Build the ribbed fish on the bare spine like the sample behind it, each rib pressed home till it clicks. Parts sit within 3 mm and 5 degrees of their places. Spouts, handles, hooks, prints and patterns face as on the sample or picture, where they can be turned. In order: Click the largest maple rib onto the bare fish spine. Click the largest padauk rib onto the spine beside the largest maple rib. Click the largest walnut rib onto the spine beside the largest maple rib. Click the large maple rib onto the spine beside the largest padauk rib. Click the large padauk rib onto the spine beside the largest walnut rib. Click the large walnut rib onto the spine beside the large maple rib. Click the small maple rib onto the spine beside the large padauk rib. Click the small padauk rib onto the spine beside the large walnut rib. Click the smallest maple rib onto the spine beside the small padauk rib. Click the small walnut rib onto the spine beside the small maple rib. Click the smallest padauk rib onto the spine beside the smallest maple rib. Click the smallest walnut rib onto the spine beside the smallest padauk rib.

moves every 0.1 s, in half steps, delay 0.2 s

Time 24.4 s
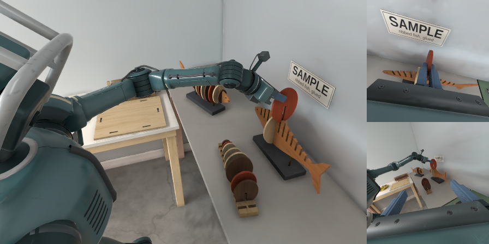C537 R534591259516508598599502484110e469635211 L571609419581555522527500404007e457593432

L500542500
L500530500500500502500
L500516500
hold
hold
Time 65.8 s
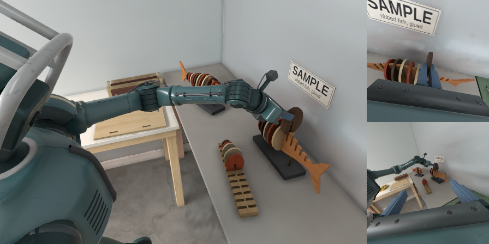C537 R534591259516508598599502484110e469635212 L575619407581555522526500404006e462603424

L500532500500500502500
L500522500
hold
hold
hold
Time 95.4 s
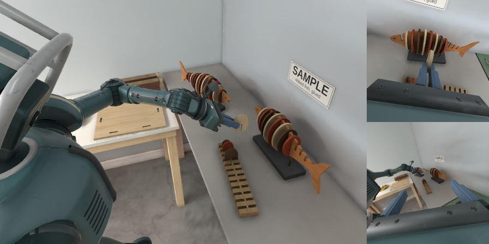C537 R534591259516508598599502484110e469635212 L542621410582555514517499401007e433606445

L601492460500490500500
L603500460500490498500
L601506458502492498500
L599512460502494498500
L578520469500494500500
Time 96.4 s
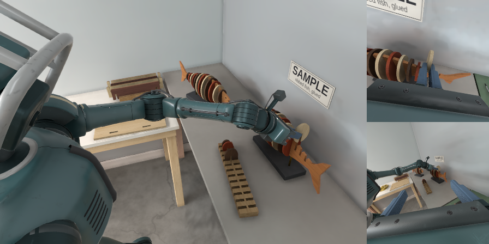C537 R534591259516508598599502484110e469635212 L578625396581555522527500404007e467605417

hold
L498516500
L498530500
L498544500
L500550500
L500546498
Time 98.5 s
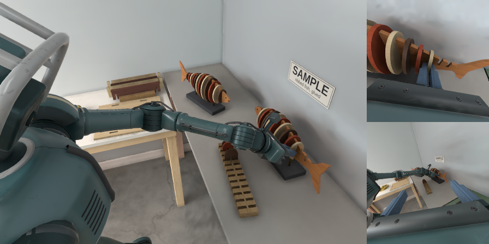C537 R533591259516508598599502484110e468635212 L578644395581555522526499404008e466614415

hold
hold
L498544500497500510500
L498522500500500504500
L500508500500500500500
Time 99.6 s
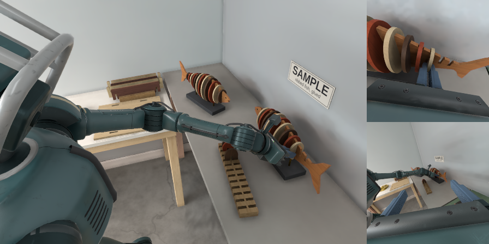C537 R534591259516508598599502484110e469635211 L578646395580556522526500404007e465614415

hold
hold
L496494498
L492478498
L490460497
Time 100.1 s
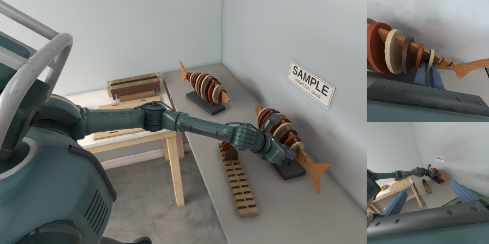C537 R534591259516508598599502484110e469635211 L578645395581555522526500404014e465614416

L486448497
L474446498
L460452504500502500500
L439466512500504500500
L419480521500506500500
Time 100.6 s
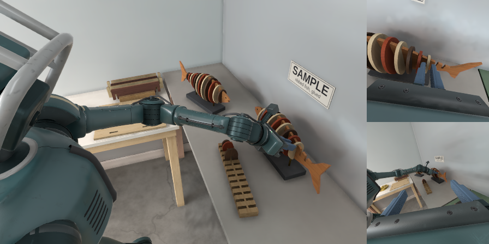C537 R534591259516508598599502484110e469635211 L573633395581555522526500404014e463610421

L406492526500508500500
L400498528500508500500
L402502528500510500500
L400508528500510502500
L404514528500510502500
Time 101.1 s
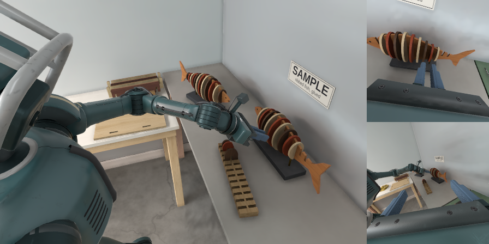C537 R534591259516508598599502484110e469635212 L549628401582554517520500402014e443610439

L406528528500510500500
L424546526500508500500
L447566521500506500500
L473570512500506500500
L494556508
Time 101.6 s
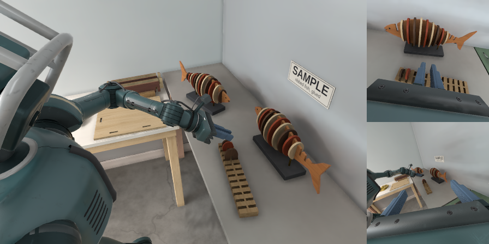C537 R534591259516508598599502484110e469635212 L525638408584554509511500401014e419610448

L502534504
L502516500
hold
hold
hold
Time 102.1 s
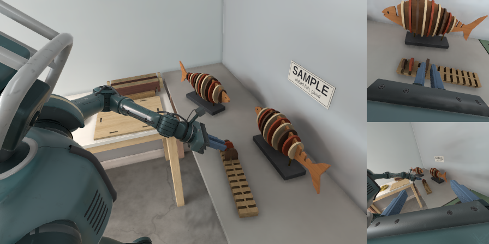C537 R534591259516508598599502484110e469635211 L524646409584554508510500400014e416613447

L506512500498500502500
L510524501
L512538499
L512544499
L512540501
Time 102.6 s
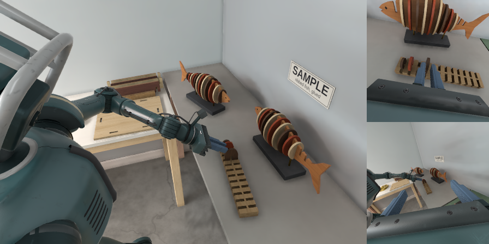C537 R534591259516508598599502484110e469635211 L526651409583555508510499400014e418615446

L508530500
L504518502
hold
hold
hold
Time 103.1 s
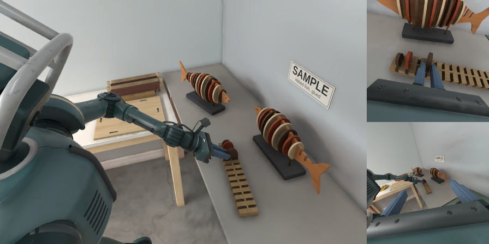C537 R534591259516508598599502484110e469635211 L528658410583555508510499400014e419618444

L500500500500498500487
hold
hold
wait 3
L500490500
L500474500
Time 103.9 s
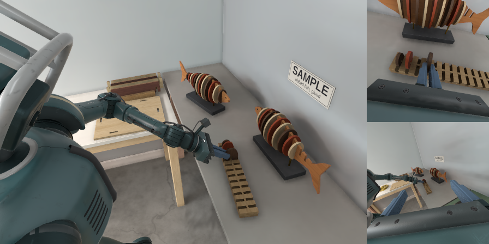C537 R534591259516508598599502484110e469635212 L528657410583555508511499401007e419618444

L500454500
L502436502
L506420506500498500500
L509408513500496500500
L519406521500494500500
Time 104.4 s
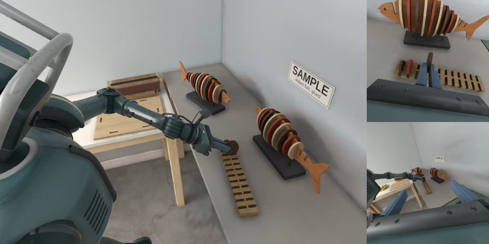C537 R534591259516508598599502484110e469635212 L529641411583555509512499401007e420612447

L530410532500492500500
L543424545500492500500
L555440557500492500500
L564458570500492500500
L570478574502492500500
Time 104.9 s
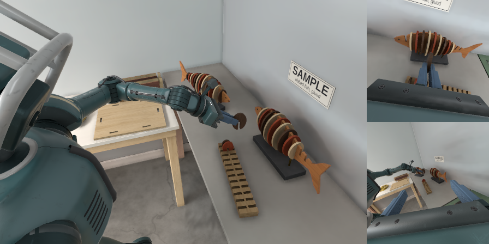C537 R534591259516508598599502484110e469635212 L540621422582555515518499402007e427603447

L570494576502492500500
L572502576500490500500
L570506576500492498500
L566514572500494498500
L551522555
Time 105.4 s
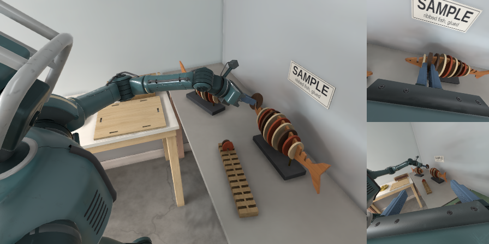C537 R534591259516508598599502484110e469635212 L558620443581555521525499403007e439600443

L526530528502498500500
L508528508
L502516502
hold
hold
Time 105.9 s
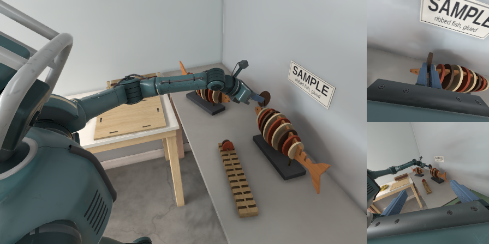C537 R534591259516508598599502484110e469635212 L564625448580555522527500404007e445602440

hold
L498514498
L496528496
L496542498
L500548498
L500546500
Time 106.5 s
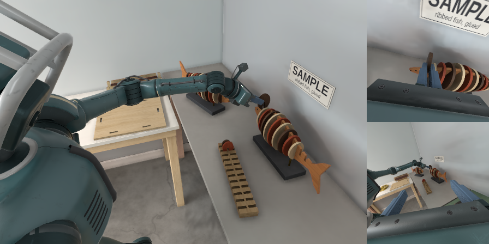C537 R534591259516508598599502484110e469635212 L563628448581555522527500404007e444604439

L500532500
L498520500
L500508500
hold
hold
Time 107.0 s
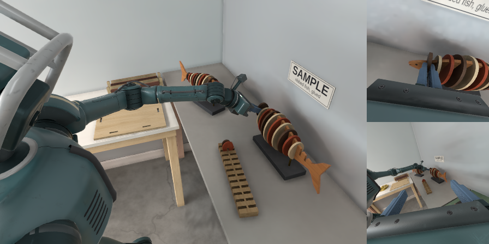C537 R534591259516508598599502484110e469635212 L563637448581555522527500404007e444607439

L500514500
L500528500
L500530500
L498524500498500502500
L498528500498500504500
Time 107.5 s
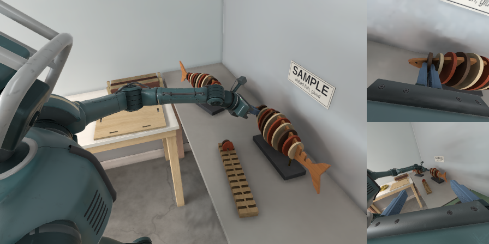C537 R534591259516508598599502484110e469635212 L563642448580555522527500404007e444609438

L498544500497500510500
L498558500497500514500
L496570498495500516500
L496574498495500518500
hold
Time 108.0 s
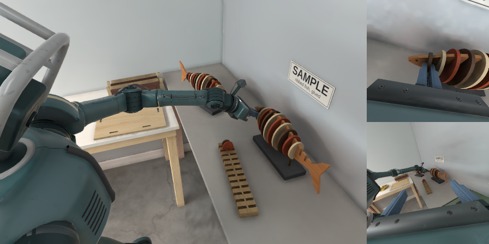C537 R533591259516508598599502484110e469635212 L563642448581555522526499404007e445609437

hold
L498548500497500510500
L498526500500500504500
L500510500500500502500
L500498500500500500500
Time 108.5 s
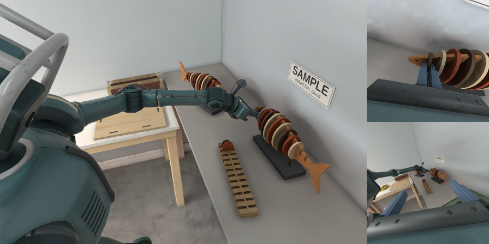C537 R534591259516508598599502484110e468635212 L563642448581555521526499403007e444609438

L500494500
hold
hold
L500494500500500498510
L500494500500500498507
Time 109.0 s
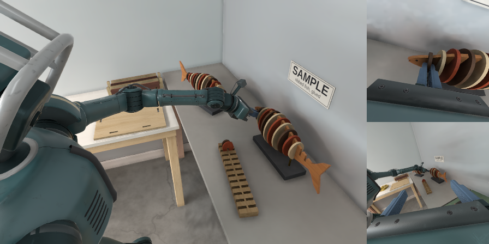C537 R534591259516508598599502484110e469635211 L563642448580555521526499403007e444609438

hold
hold
L496494500
L492476498
L488456497
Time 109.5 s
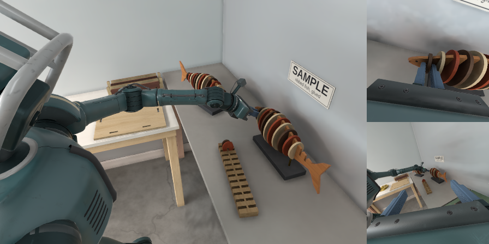C537 R534591259516508598599502484110e469635211 L563640448581555522526499404014e444609438

L484442495
L469442486
L446456471500502500500
L426474458500506500500
L413488449500510500500
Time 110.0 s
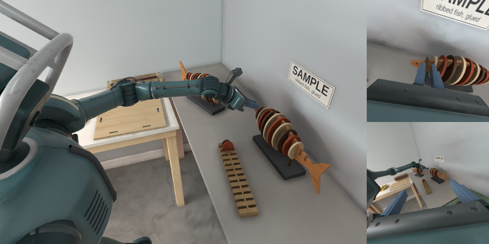C537 R534591259516508598599502484110e469635211 L553627443581554521525499403014e437604443

L407500442500510500500
L405506440500510500500
L411520441500512502500
L419540443500512502500
L439566452500510500500
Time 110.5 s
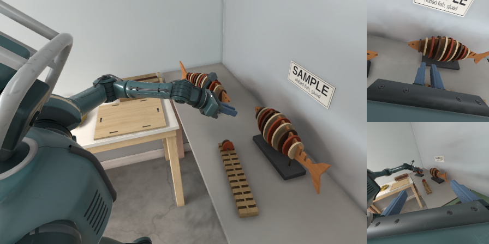C537 R534591259516508598599502484110e469635212 L531628430583554514517500401014e416603450

L464586468500510500500
L487586481498508500500
L502564492
L504540496
hold
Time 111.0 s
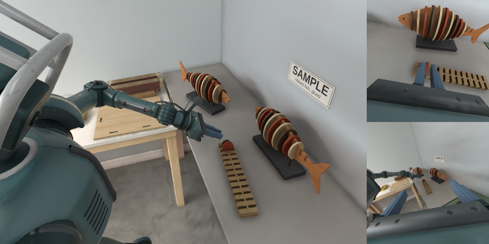C537 R534591259516508598599502484110e469635211 L523646422584554508510499400014e409609449

L500504500
hold
hold
L504512500
L508526498502500500500
L512538499
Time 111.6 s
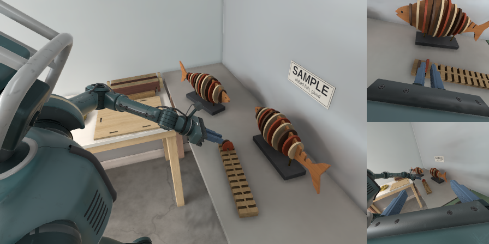C537 R534591259516508598599502484110e469635211 L524650422584554508510500401014e410611448

L514542503
L512540503
L508532500
L504518500
hold
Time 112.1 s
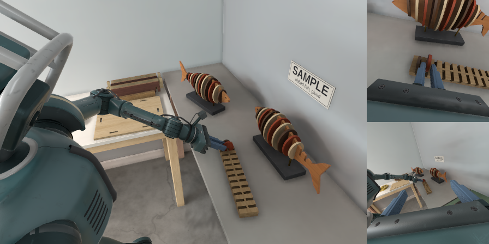C537 R534591259516508598599502484110e469635212 L527660422584554509510500400014e413616446

hold
hold
L500498500500500500487
hold
L500500500
hold
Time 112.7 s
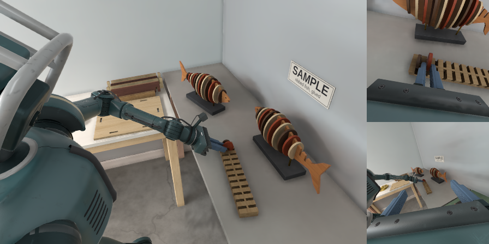C537 R534591259516508598599502484110e469635212 L527660422584554509510500401007e413616446

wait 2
L500492500
L500476500
L500456500
L500442500
L506428496
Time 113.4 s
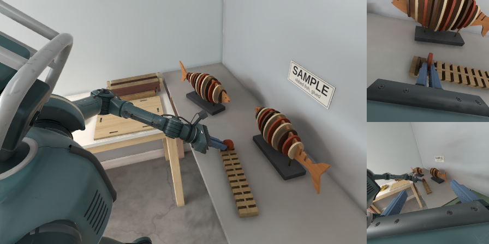C537 R534591259516508598599502484110e469635212 L527655422584554509510500401007e413614447

L512416495500498500500
L523410487500494500500
L537414476500494500500
L554428467500492500500
L569444460500492500500
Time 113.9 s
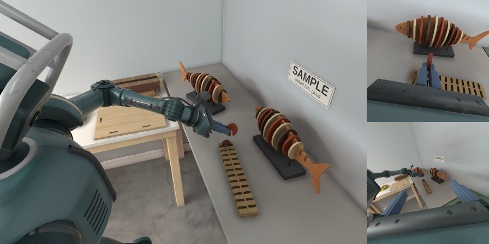C537 R534591259516508598599502484110e469635212 L532633419583554511513500401007e420607448

L579460455500492500500
L583474449500492500500
L583488447500492500500
L585496447500492498500
L585500449500492498500
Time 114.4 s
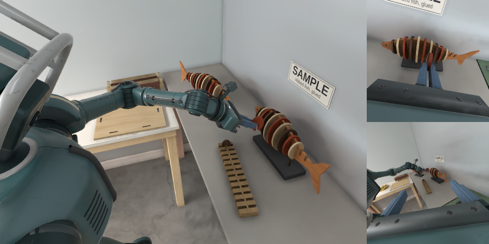C537 R534591259516508598599502484110e469635212 L555623405582555518521500402007e446607438

L585504447500494500500
L585506447500494500500
L581512449
L560520462500498498500
L531530482
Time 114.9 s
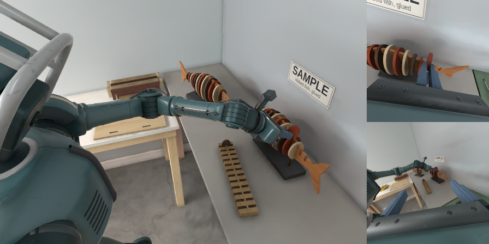C537 R534591259516508598599502484110e469635211 L576625392581555522526500403007e467605418

L510526497
L502514500
hold
hold
hold
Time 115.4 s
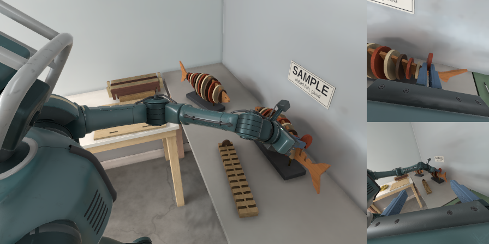C537 R534591259516508598599502484110e469635211 L580629390581554522526500404007e469607413

L498512500
L496526500
L498538500
L500542502
L500538500
L500530500500500502500
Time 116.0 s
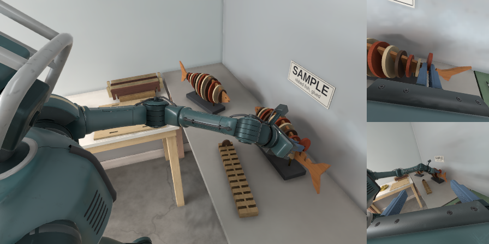C537 R534591259516508598599502484110e469635212 L579636390581554522527500404007e468610413

L500520500
L500506500
hold
hold
L500508502
